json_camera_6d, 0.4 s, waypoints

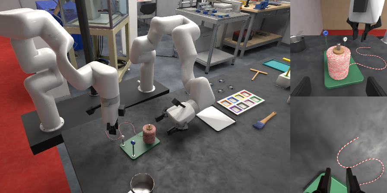R -139 136 843, -1 83 56, 14 -56 82, 27. L 84 131 869, -85 47 -24, -49 -50 72, 89. Camera 1484, 1 -83 -56
{"right": {"position": [-0.139, 0.136, 0.843], "rotation": [-0.991, -0.083, 0.108, 0.136, -0.556, 0.820], "gripper": 0.027}, "left": {"position": [0.084, 0.131, 0.869], "rotation": [-0.216, -0.725, -0.654, -0.486, -0.501, 0.716], "gripper": 0.089}}

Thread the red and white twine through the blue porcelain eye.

{"right": {"position": [-0.141, 0.173, 0.869], "rotation": [-0.994, -0.063, 0.090, 0.110, -0.557, 0.823], "gripper": 0.018}, "left": {"position": [0.037, 0.157, 0.855], "rotation": [-0.218, -0.732, -0.646, -0.476, -0.498, 0.725], "gripper": 0.081}}
